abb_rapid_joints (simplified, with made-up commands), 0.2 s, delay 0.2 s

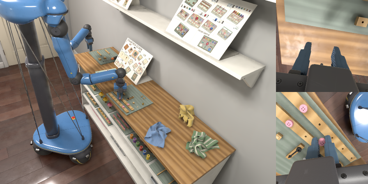R joints 13 5 101 0 -106 89, 457 -302 866, 0 0 -100, -98 21 -1, 15. L joints 45 1 113 1 -110 -31, 336 472 904, 6 4 -100, 25 -97 -3, 44. Torso joints 730. Base. Camera 117 -1449 1862, 31 73 -61, 94 -32 10
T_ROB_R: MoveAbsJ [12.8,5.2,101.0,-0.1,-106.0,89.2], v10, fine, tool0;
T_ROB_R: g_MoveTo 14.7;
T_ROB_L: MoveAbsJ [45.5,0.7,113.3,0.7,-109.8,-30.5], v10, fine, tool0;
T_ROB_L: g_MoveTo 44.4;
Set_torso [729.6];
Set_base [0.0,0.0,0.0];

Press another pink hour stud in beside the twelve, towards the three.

T_ROB_R: MoveAbsJ [-1.5,6.7,99.9,0.0,-106.7,106.3], v300, fine, tool0;
T_ROB_R: g_MoveTo 0.0;
T_ROB_L: MoveAbsJ [45.4,0.7,113.4,0.7,-109.9,-30.5], v10, fine, tool0;
Set_base [0.2,0.1,0.0];
